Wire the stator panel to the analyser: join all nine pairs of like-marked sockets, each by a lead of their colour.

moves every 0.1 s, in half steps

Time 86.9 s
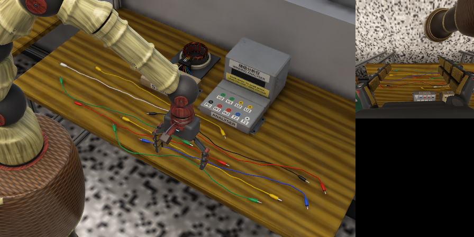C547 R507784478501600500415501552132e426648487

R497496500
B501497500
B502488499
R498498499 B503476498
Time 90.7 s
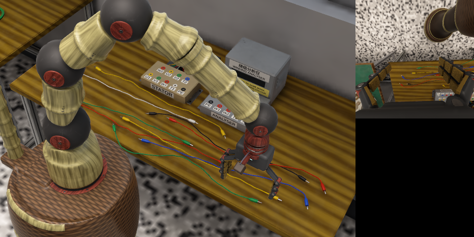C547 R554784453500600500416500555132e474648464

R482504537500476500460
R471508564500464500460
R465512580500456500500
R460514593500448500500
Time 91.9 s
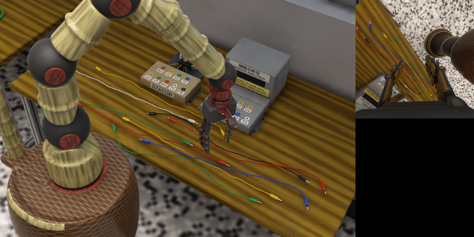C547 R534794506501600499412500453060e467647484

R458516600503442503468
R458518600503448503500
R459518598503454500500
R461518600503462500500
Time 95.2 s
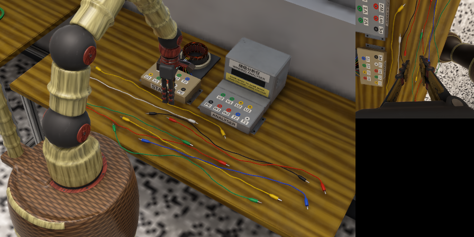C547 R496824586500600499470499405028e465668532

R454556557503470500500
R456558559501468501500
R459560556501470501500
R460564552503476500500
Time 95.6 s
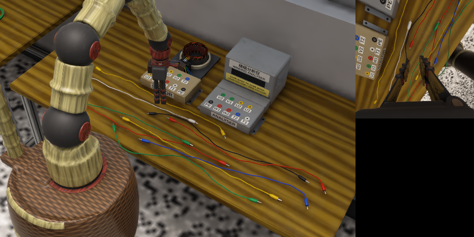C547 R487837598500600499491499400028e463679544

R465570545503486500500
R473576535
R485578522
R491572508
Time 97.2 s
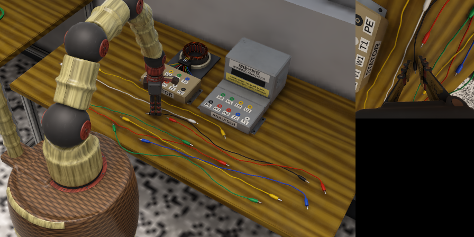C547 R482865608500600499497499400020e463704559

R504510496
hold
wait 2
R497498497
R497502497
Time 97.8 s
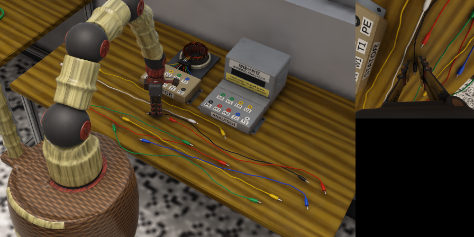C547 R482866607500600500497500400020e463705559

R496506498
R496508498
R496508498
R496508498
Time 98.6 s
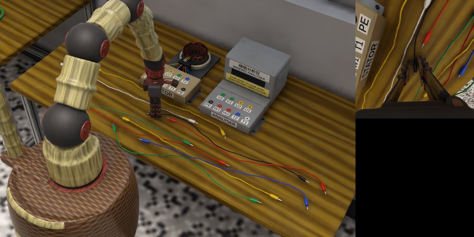C547 R482868608500600500497500400020e463707560

hold
hold
R500498497501500501480
R502500496
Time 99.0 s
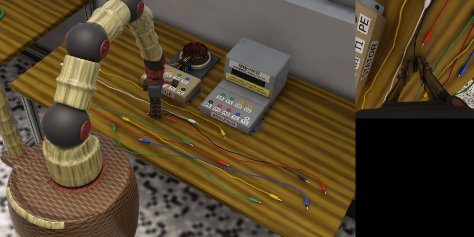C547 R482868608500600500497500400020e463707560

hold
hold
hold
hold
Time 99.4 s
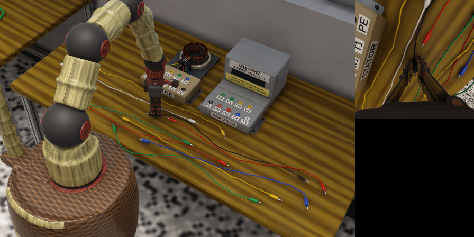C547 R482868608499600500497500400011e464707560

hold
R500478497
R502458496500498497500
R501438499496494490500
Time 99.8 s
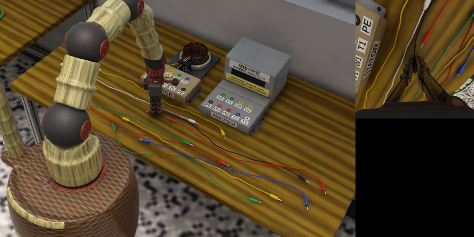C547 R482866608500600500497500400011e463704559

R500434494488490481500
R503430497485486471500
R506432500484484461500
R511432503485482454500
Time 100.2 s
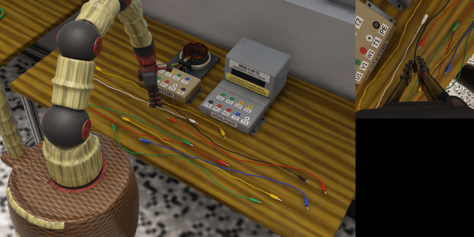C547 R482852607518598493505492400010e454695558

R517430507489482448500
R519430510493482447500
R523432514497482446500
R527436518501480448500
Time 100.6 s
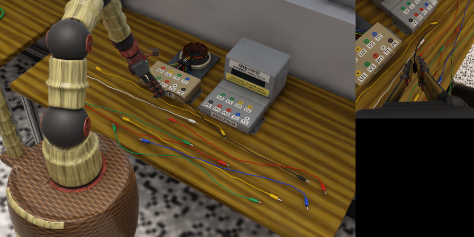C547 R486838609552585492513483402010e441692556

R531440526507480448500
R537446532511478450500
R541454536513476451500
R545464538517476453500
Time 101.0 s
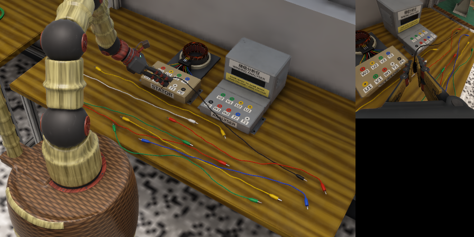C547 R493828616578563506521483404010e435695555

R546476542521474454500
R547490544524470457500
R546506542526468460500
R539524535527466465500
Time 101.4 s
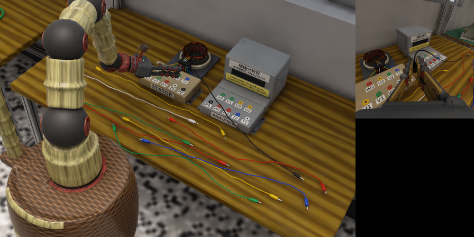C547 R502826625589535529535489407010e436708556

R530540527529464469500
R520552519528464472500
R514558512528466477500
R508562506523472484500
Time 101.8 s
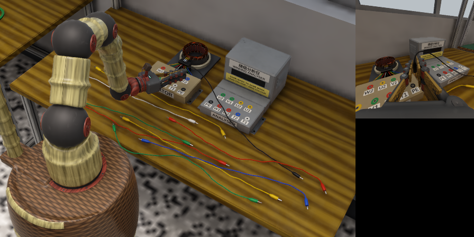C547 R508836630584510553554497416010e443730557

R507560505516478488500
R505548503510486493500
R503534500
R501514499
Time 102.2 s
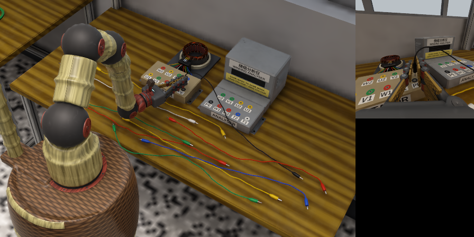C547 R509846631578501562562501422010e448745557

R500504497
hold
hold
hold
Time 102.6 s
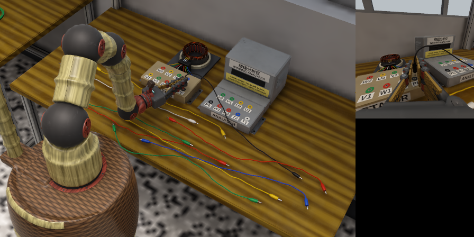C547 R509847631578501563563501422010e448746557

hold
hold
hold
hold
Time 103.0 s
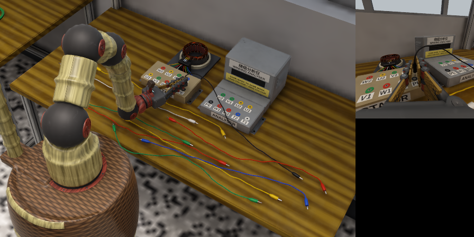C547 R509847631578501563563501422010e448746557

hold
hold
hold
hold
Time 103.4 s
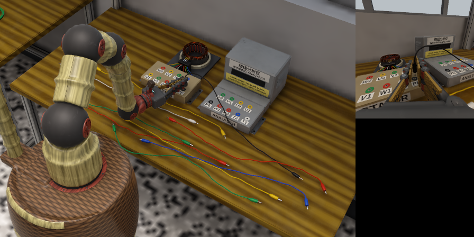C547 R509847631578501563563501422010e448746557

hold
hold
hold
hold
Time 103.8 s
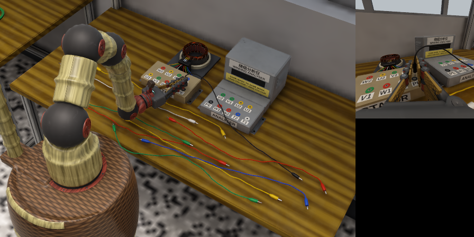C547 R509847631578501563563501422010e448746557

hold
hold
hold
R499502499
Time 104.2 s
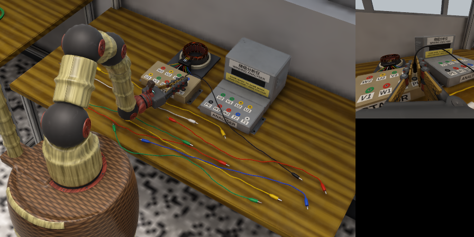C547 R509847631578501563563501422010e448746557

R497508500497500500500
R497510500
R500508497
R500510494
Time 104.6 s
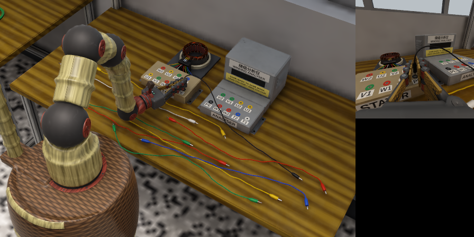C547 R508850632578502562562500422010e447748557

R500508494
R502506496
hold
hold
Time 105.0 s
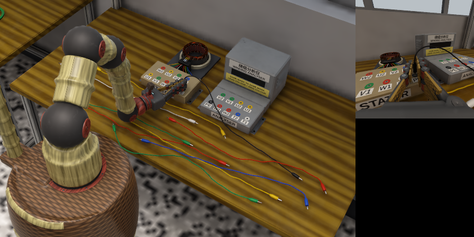C547 R508850632578501563563500422010e447750557

hold
hold
R500514494
R499524493
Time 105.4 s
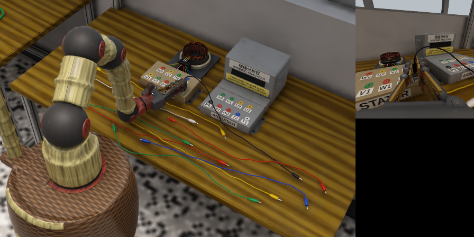C547 R508851632578501562562500422010e447750557

R498530491497500503500
R498532489495500507500
R498532489
hold
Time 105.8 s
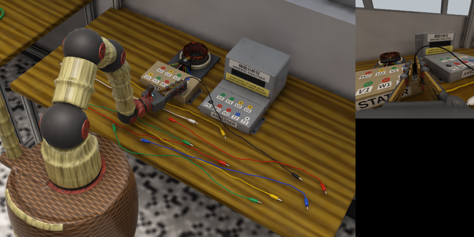C547 R508852632578500562562501422010e447753558

R499520493494500505500
R500510494494500503500
R500508494497500503500
hold
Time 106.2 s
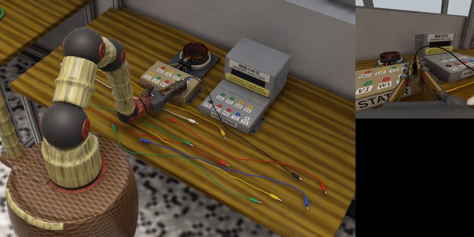C547 R508853632579500562562500421010e447753558

R500506494
hold
R500508494
R499514493497500505500
R496522490495500507500
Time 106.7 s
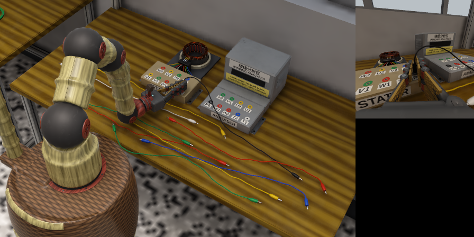C547 R508853632579500562562500421010e447753558

R496530487494500508500
R496536487
R495538486492498510500
R496536487492498510500
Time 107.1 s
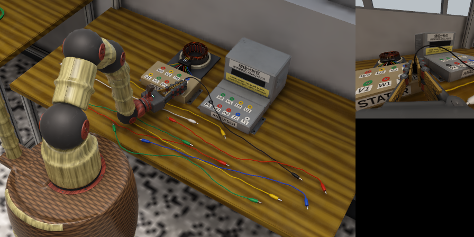C547 R508853632578500562562500422010e447754558

R499520490495498507500
R500504494497500503500
R500500494
hold
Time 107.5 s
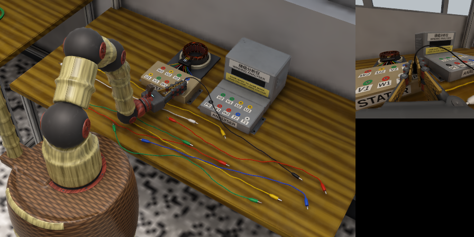C547 R508853632579501562562499421010e447753558

hold
R499500493500500503513
hold
hold
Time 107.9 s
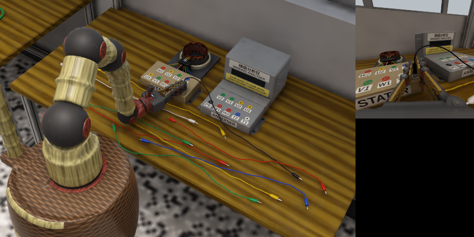C547 R508853632579501562562500421010e447753558

hold
hold
R500494497
hold
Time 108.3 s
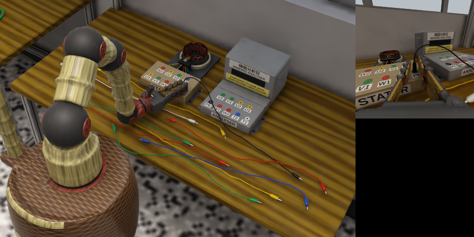C547 R508854631578502562562500422023e447752558

hold
hold
R487492485
R469484471
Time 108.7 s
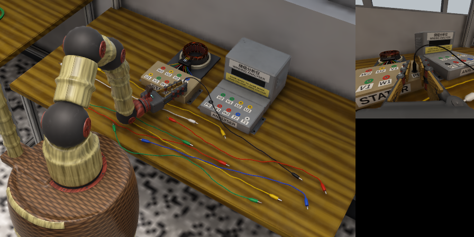C547 R506853630579502562562500421023e446752558

R453464459505508503500
R447442456511520506500
R448418458516532509500
R456404457522540513500
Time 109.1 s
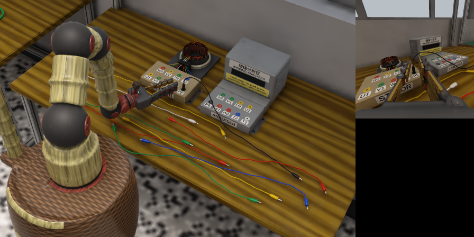C547 R496841621587502550549510414023e436741558

R476396452527550516500
R500400441532558517505e465428488
R539426430537564518500
R571458423543568518500
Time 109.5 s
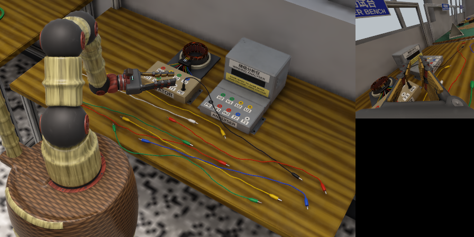C547 R496825611598505519517531406023e428725555

R593486421547570517500
R599500427550570514500
R597506426550570511500
R597506426551568508500
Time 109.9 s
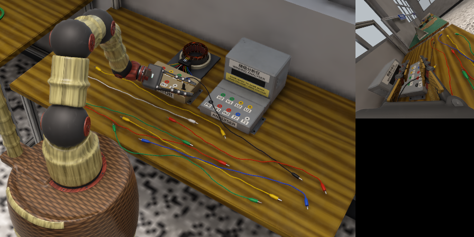C547 R518825595594519471465562430028e441724557

R596504427551568506500
R597508426551566506500
R597508429551566503500
R596506430551566500500
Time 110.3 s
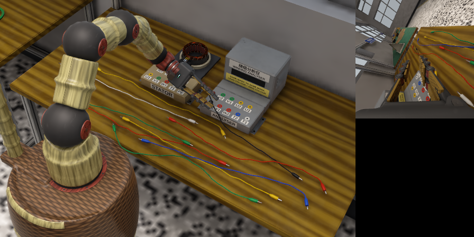C547 R538827580571538441441578479028e459724555

R593508430551566497500
R594506431551566494500
R594506431550566493500
R596506433550566493500
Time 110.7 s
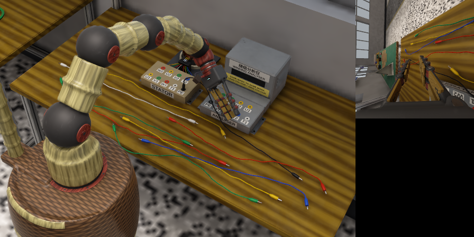C547 R555829569546556431445579528028e478723548

R594508434550564493500
R594506434549566491500
R594506434547566490500
R594506434546566488500
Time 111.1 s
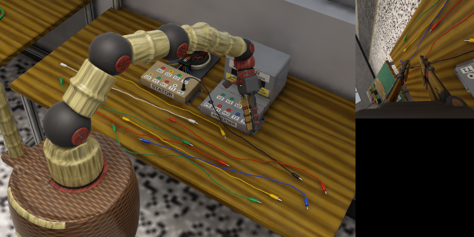C547 R577831554516580442479561577028e497722535

R595506436545566487500
R593508436545568487500
R594506437545568487500
R592508438545566487500
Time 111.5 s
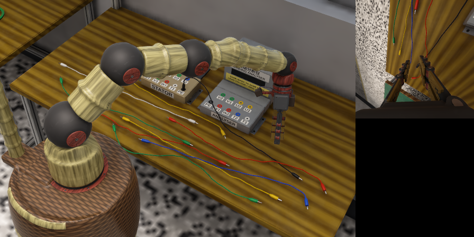C547 R598833541500594466526533591028e512724520

R590518441542562487500
R582538445536554489500
R563568457530546492500
R543590473526538493500
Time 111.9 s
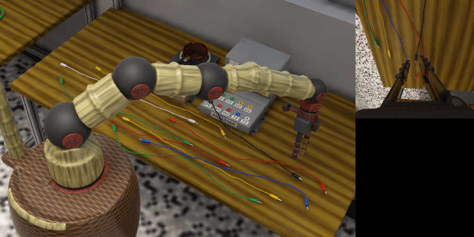C547 R614844531497599490560509580028e523733505

R516594488520530493500
R503580497515522492500
R493556501509510495500e510536496
R491534502503502497500e510526502
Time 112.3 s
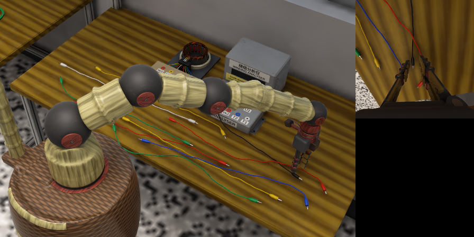C547 R616859529499600500570501571028e526743501

R494514503e508518506
hold
hold
hold
